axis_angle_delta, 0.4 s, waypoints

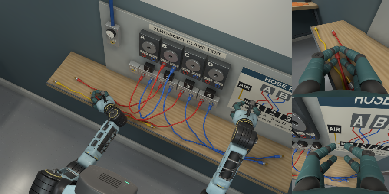R 673 -264 325, 84 11 -53, 13 -99 0, 17, tips 19 -17 131, 19 17 131, -19 17 131, -19 -17 131. L 617 390 28, 48 78 -41, 85 -52 0, 0, tips 19 5 132, 19 -8 132, -19 -15 132, -19 7 132. Base. Camera -153 -215 1559, 48 22 -85, 44 -90 2

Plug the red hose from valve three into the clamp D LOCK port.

right position: 0.1 0.0 0.0; rotation: -0.93 0.38 -0.01 0.1; gripper: 1.7; index: 0.0 0.0 0.0; middle: 0.0 0.0 0.0; ring: 0.0 0.0 0.0
left position: 0.1 0.1 -0.3; rotation: -0.14 -0.99 -0.08 0.1; thumb: 0.0 -1.0 -0.4; index: 0.0 1.3 -0.5; middle: 0.0 1.1 -0.4; ring: 0.0 -1.1 -0.5
base: 0.0 0.0 0.0
